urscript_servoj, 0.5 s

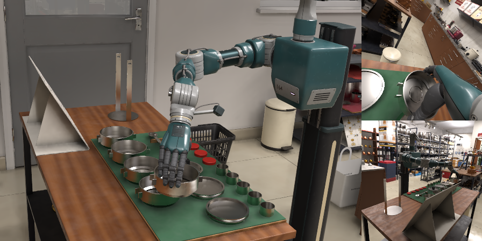R joints 84 1 -90 66 77 -49 12, 604 237 141, 4 4 -100, 55 84 5, 96, tips 15 -19 119, 21 114 120, 4 114 122, -13 111 120, -28 104 102. Torso joints 658. Base. Camera 1129 1317 737, -41 -85 -34, -91 41 5
servoj([1.4730, 0.0140, -1.5636, 1.1583, 1.3362, -0.8493, 0.2055])
rq_move(0)
set_thumb([0.015, -0.019, 0.119])
set_index([0.021, 0.114, 0.120])
set_middle([0.004, 0.114, 0.122])
set_ring([-0.013, 0.111, 0.120])
set_little([-0.028, 0.104, 0.102])
set_torso([0.658])
set_base([0.000, 0.000, 0.0000])

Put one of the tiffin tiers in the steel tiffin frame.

servoj([1.5619, 0.3734, -1.5753, 1.5892, 1.2249, -0.9440, 0.5300])
set_thumb([0.013, 0.003, 0.124])
set_index([0.020, 0.095, 0.126])
set_middle([0.004, 0.104, 0.124])
set_ring([-0.012, 0.106, 0.121])
set_little([-0.028, 0.105, 0.102])
set_torso([0.657])
